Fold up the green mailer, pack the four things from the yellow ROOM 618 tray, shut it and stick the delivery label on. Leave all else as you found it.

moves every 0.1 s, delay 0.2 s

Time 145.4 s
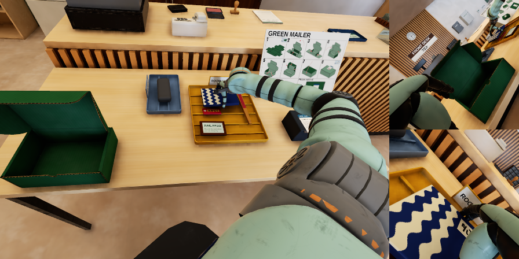C552 R542640401500600504490496599081t513478597i518600597m504599599e592577322 L382599251510592538476540411081t513510603i517411604m503411605e393570145 E459546

R481461475500496500500
R474470467499495500500
R470482462499494500500
R468491459499495501500t500515506m500487503
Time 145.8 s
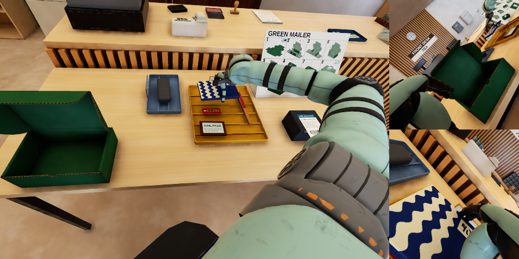C552 R536625393499600505485495599081t513479597i518600597m504599599e596565322 L382599251510592538476540411081t513510603i517411604m503411605e393570146 E459546

R467496458499495501500
R466497458499495500500
R466497458499495500500
R466498457499495501500
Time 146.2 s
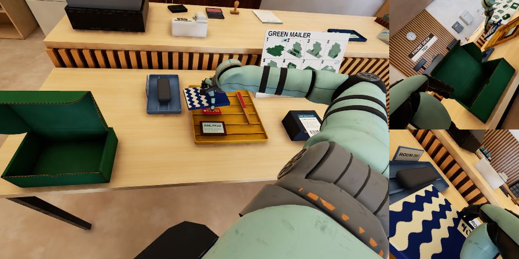C552 R521622376499600504477496597081t513479597i518600597m504599599e596564322 L382599251510592538476540411081t513510603i517411604m503411605e393570146 E459546

R466498457499495501500t499514506i499484506m500486503
R467497458499495500500
R467497458499495500500
R466497458499495501500t499514505
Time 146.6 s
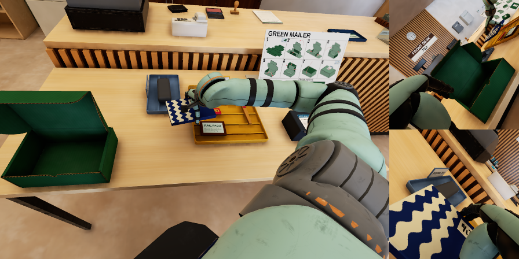C552 R504621355498600503469497595081t513478597i518600597m503599600e588575327 L382599251510592538476540411081t513510603i517411604m503411605e393570146 E459546

R467497459499495501500
R467498459499495500500
R467498459499495500500
R467497459499495501500
